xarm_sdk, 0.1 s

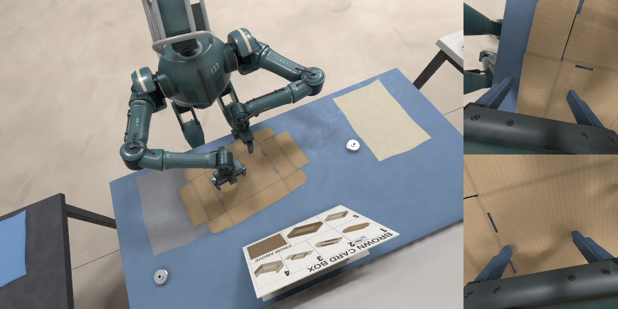R 473 -56 807, 1 0 -100, -9 100 0, 110. L 335 72 810, 9 1 -100, 99 8 9, 100. Base. Camera 819 -83 1776, -43 7 -90, 40 91 -11
right.set_servo_cartesian([473.4, -55.9, 807.1, -179.8, 0.4, -174.9])
right.set_gripper_position(850)
left.set_servo_cartesian([335.0, 71.6, 810.0, 175.0, 0.1, 94.6])
left.set_gripper_position(773)
base.move(0.0, 0.0, 0.0)

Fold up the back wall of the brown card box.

right.set_servo_cartesian([473.4, -55.9, 805.1, -179.8, 0.4, -174.9])
left.set_servo_cartesian([335.0, 71.6, 809.0, 175.0, 0.1, 94.7])
base.move(-0.1, 0.1, 0.0)
